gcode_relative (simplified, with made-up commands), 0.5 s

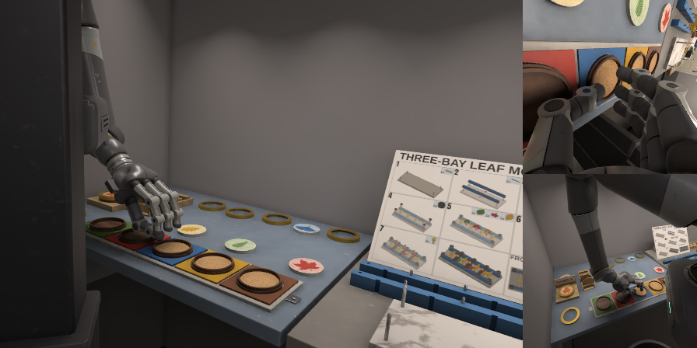R 266 -211 57, -55 -51 -67, -49 -45 75, 13, tips 0 -19 176, 30 18 178, 0 17 178, -30 17 178. Base. Camera -583 -176 358, 94 -30 -19, -29 -95 7

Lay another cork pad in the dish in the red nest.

G91 G1 X9.3 Y0.5 Z41.6 A1.3 B-1.1 C2.5 S13.8
